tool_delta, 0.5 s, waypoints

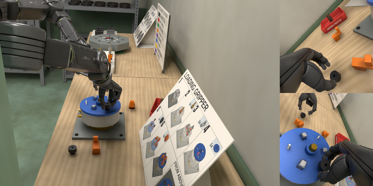R -85 468 870, -4 100 -8, 55 9 83, 28, tips 11 19 104, 20 60 105, 5 60 104, -9 36 47, -18 35 43. L -138 536 1150, 0 100 0, -100 0 -7, 34, tips 12 -16 104, 19 -62 105, 5 -63 105, -8 -34 55, -18 -33 50. Base. Camera 1447, 3 43 90, 100 -7 0

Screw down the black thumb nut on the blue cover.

R500502497507484376493t501503500i500497500m500498501r501498508l501498507 L500500500500500500501t500500500i500500500m500500500r500500500l501500499 B500500500
